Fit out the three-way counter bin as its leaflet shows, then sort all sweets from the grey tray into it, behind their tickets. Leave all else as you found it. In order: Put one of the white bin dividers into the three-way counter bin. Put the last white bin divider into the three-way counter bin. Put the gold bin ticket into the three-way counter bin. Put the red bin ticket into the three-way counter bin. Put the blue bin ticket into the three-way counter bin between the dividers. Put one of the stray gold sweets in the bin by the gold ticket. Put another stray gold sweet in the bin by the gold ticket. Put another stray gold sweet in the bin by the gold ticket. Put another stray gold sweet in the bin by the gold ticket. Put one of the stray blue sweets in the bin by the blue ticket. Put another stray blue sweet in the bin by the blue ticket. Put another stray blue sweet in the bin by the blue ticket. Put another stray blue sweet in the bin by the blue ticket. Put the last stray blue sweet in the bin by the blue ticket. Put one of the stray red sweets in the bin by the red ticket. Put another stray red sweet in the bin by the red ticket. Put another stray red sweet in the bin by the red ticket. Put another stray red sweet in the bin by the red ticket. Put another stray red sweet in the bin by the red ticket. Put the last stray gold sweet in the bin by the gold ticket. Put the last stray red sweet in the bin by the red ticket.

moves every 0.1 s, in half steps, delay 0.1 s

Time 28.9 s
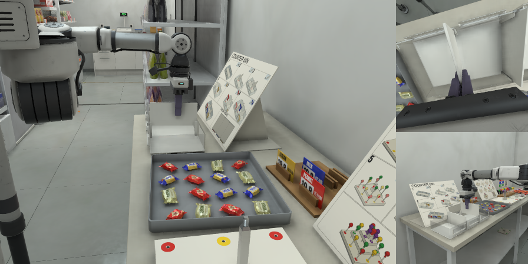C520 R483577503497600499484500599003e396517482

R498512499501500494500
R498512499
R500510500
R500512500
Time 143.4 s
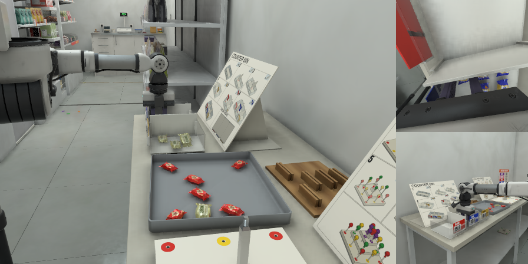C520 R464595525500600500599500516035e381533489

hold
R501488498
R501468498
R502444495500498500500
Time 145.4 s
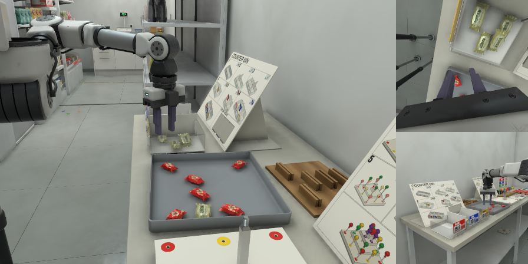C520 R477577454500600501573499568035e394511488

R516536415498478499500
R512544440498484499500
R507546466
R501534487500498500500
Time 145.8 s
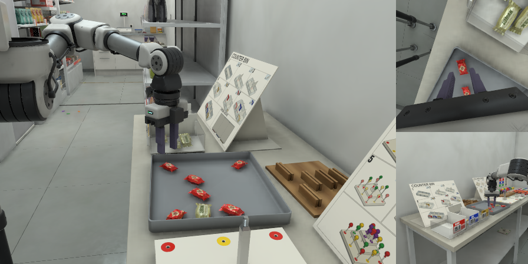C520 R480585441500600500565500576035e405511490

R499516497
R501504498
hold
hold
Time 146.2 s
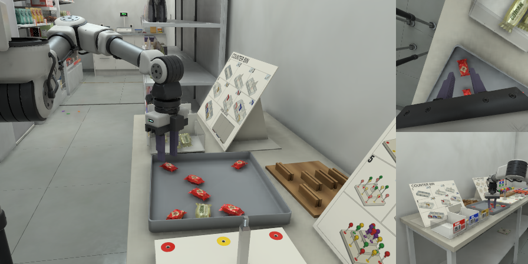C520 R480587440500600500564500576035e406512490

hold
R503516503498500499503
R505534504
R503542503
R502536501
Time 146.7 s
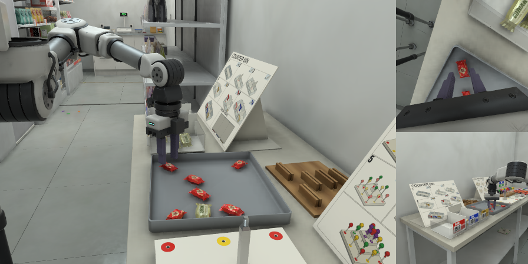C520 R480592441500600499564500576037e407515491

R500520500
R500508500
hold
hold
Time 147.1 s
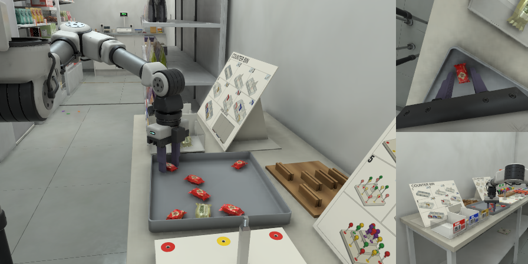C520 R480596441500600499564500577038e408516491

hold
hold
R500500500500500500486
hold
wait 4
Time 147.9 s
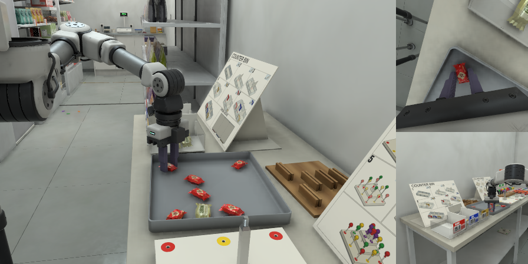C520 R480596441500600499564500576027e408516491

hold
R500500500500500500496
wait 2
R499478502
R499452506
R500428520500504500500
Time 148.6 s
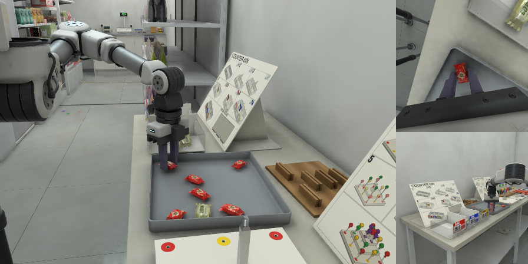C520 R480591441501600499564500576027e406514491

R500418535500506500500
R501424562500510500500
R500440583499514502500
R499462600501518503500
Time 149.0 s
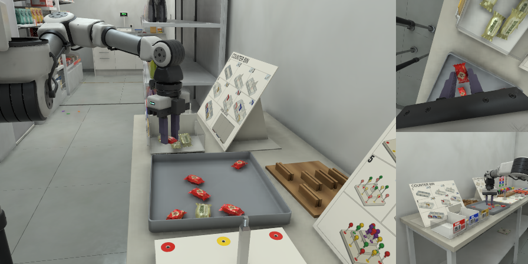C520 R480576453501600499570500572027e397510489

R499480609502518501500
R500492612502518501500
R500496612500518500500
R500496612500520500500
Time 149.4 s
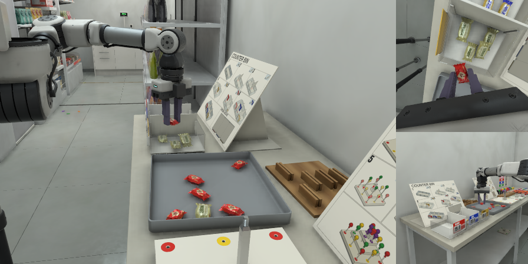C520 R480573476500600499579501562027e391513489

R498496613503520499500
R498496611503518499500
R500496612502518501500
R500496612502520501500
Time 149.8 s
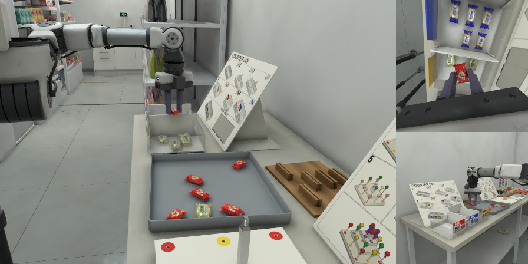C520 R480571499500600500586500550027e391517489

R500496612502520501500
R500496612500518500500
R502494613501518498500
R500496612503518499500
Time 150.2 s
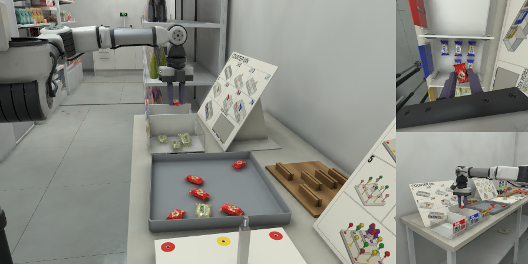C520 R480570523500600499592500538027e396519491

R500496612502520501500
R502504613502520501500
R502516608503518499500
R501540599503516499500
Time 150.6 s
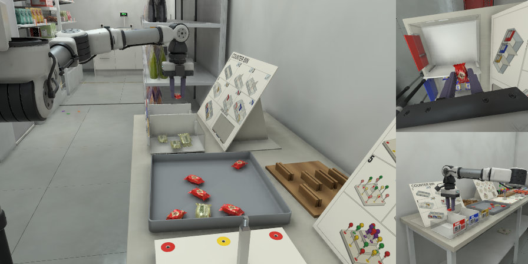C520 R480572546500600499597500525027e408522492

R501560586504514500500
R503580563504512502500
R504588541502508501500
R504578521
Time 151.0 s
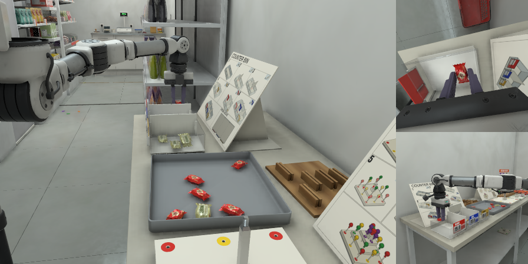C520 R480586560500600500599500517027e420531493

R503558508
R502530501
hold
hold
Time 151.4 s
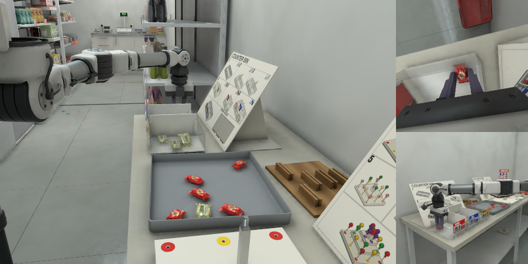C520 R480594561500600500599500517027e421535493

hold
R502500501500500500510
R502500501500500500508
hold
hold
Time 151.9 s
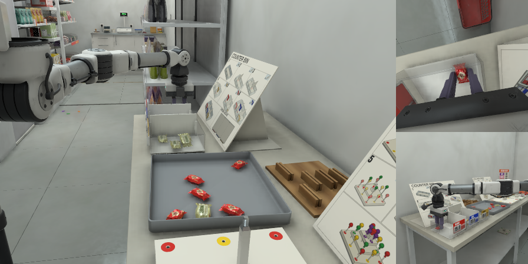C520 R480594561500600500599500517028e421535493

hold
hold
R500488500
R500466500
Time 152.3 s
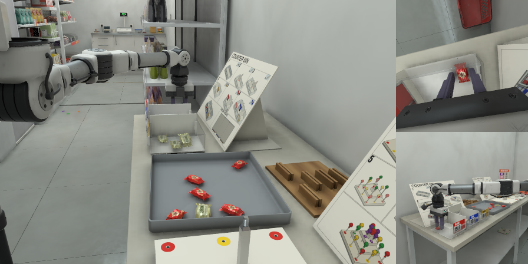C520 R480594561500600500599500517035e421534493

R502440496
R503416488500502500500
R511410470500508500500
R525420445500512500500
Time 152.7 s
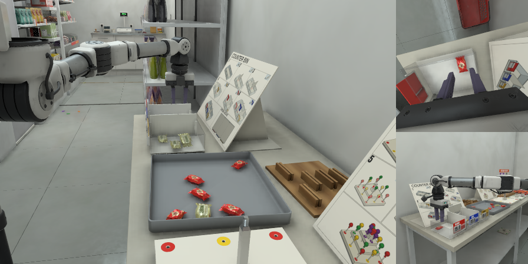C520 R481578558500600500599500514035e419526492

R535446422500518500500
R540472406500522500500
R543494399498522499500
R547502396498522499500
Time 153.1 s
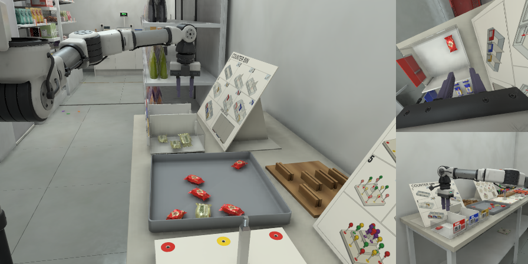C520 R489571540500600501600500500035e412521492

R547506396497524501500
R545506395497524501500
R545506395498524499500
R546506398500522500500
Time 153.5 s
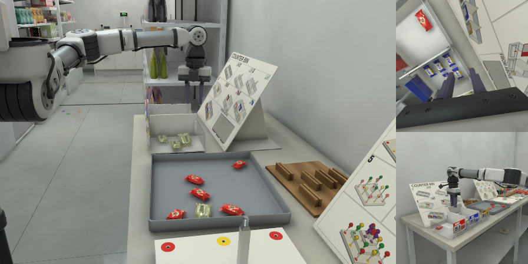C520 R498572518500600501599500483035e412521492

R546506398500522500500
R546506398498524499500
R545506395498524499500
R544506397498524499500
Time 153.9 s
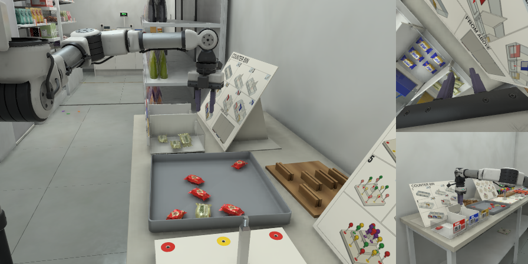C520 R508573497500600501594500467035e417520492

R544504397500524500500
R544504397499522502500
R546504398497522501500
R546506398498524499500
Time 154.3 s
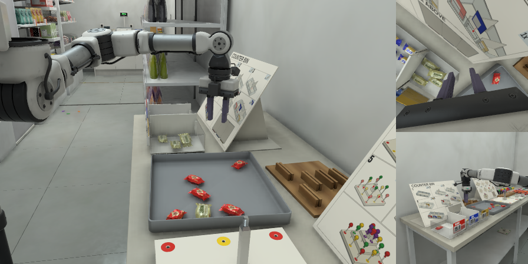C520 R517574475500600500588500452035e428520490

R546506398500524500500
R544508397500522500500
R540522406500520500500
R533544423498518499500
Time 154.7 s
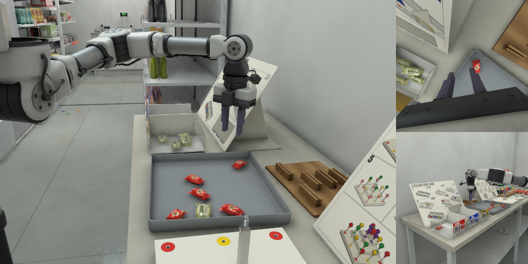C520 R526576454500600501579501438035e442521486

R525556445498512499500
R513554471500506500500
R504540491500502500500
R501518498
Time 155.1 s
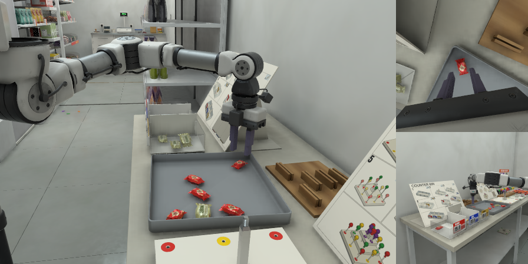C520 R529587446500600500575501434035e447526484

hold
hold
hold
R498518499500502500503
R498534499
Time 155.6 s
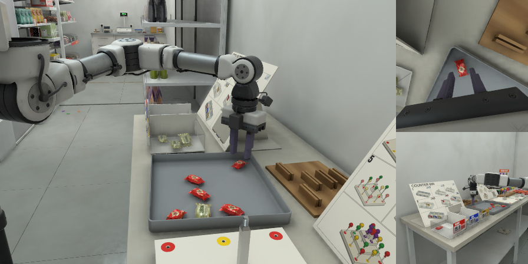C520 R529587446500600500575500434035e447527484

R500542500
R500536500
R500522500
hold
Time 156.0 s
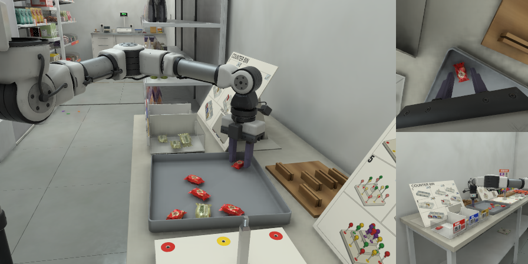C520 R529595446500600500574500433038e448530485

hold
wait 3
R499500502501500498485
hold
R500500500
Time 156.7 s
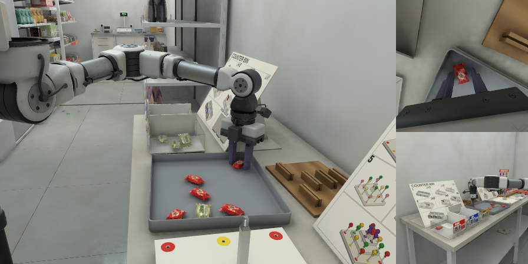C520 R529595446501600500574500433038e447530485

hold
hold
hold
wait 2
R499480502
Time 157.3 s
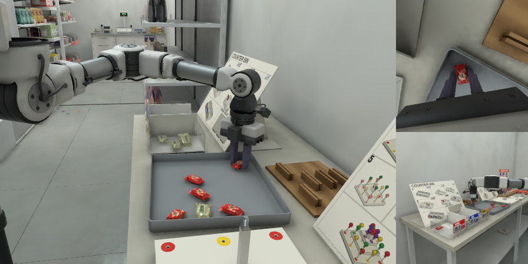C520 R529595446501600501574500433027e447530485

R498454505500498500500
R493430516500494500500
R486418531499492502500e475468506
R475424555499486502500
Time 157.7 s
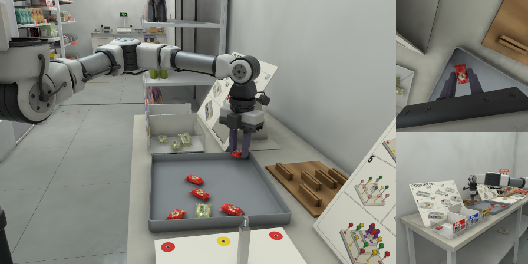C520 R527583450501600500576500436027e444524486

R464438576499480502500
R457462590500476500500
R455480596500476500500
R453490600500474500500
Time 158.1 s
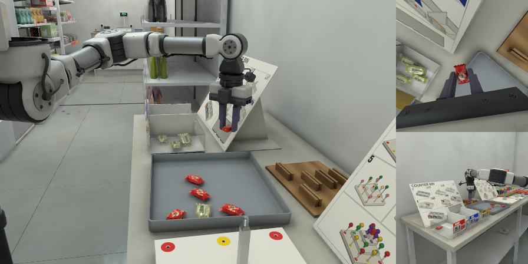C520 R519574467500600500586500448027e432521489

R453492600500474500500
R453494600500474500500
R453496600500474500500
R452496601500474500500
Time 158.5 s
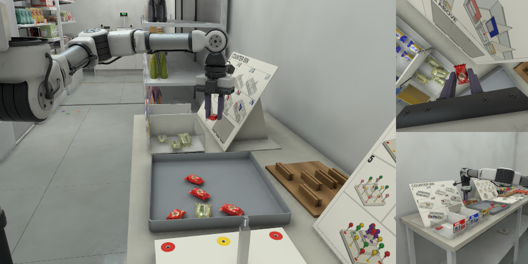C520 R510572488501600499594499465027e419520492

R452496601502474501500
R453494600502474501500
R453494600500474500500
R453494600500474500500
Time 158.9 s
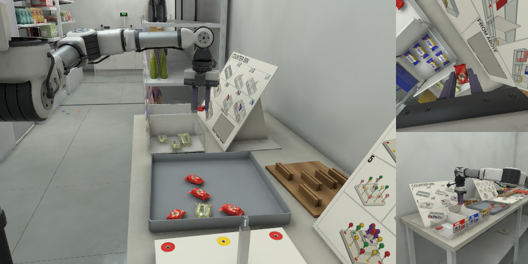C520 R500571509501600499599499484027e411520492

R453496600499474502500
R453496600502474501500
R453496600502474501500
R453498600502474501500
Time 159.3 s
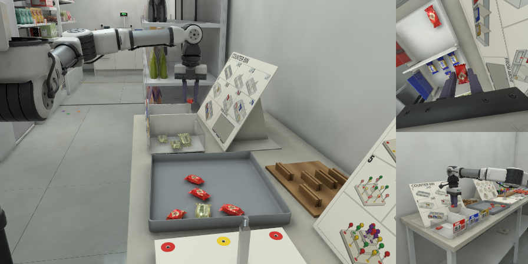C520 R490570530500600499600500503027e409521492

R456504594500476500500
R466530570500482500500
R481554542502488501500
R493564516
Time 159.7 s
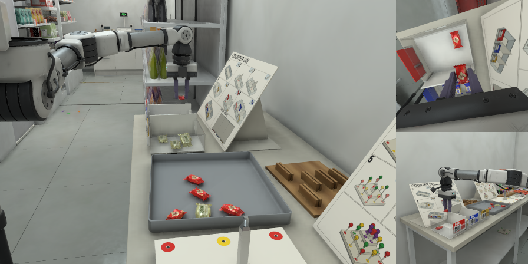C520 R483576545500600499599500516027e410524493

R498562505
R500560500
R501558498
R501554498
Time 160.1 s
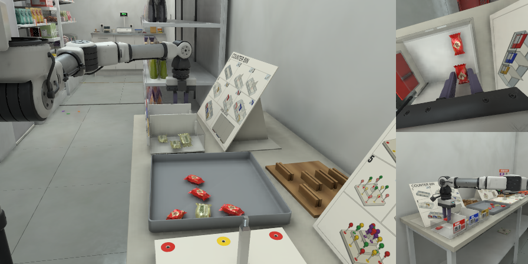C520 R483588546500600499599500517027e410530493

R500546500
R500526500
R500510500
R500500500
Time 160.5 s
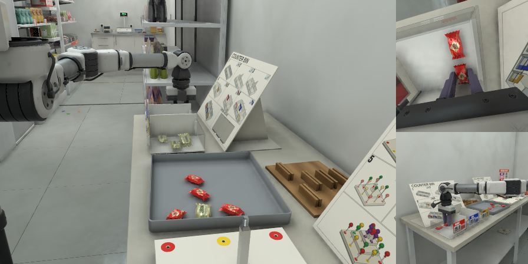C520 R483595546500600500599500517027e409533494

hold
R500500500500500500510
R500500500500500500508
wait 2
R500496500
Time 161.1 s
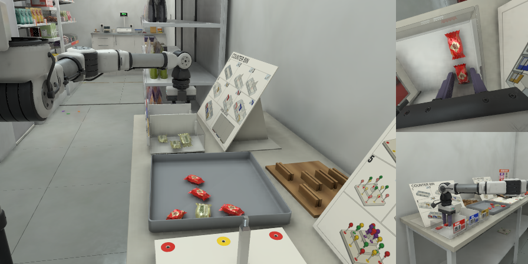C520 R483595546500600500599500517037e409533494

R500478500
R500454500
R501426498
R502408490500498500500
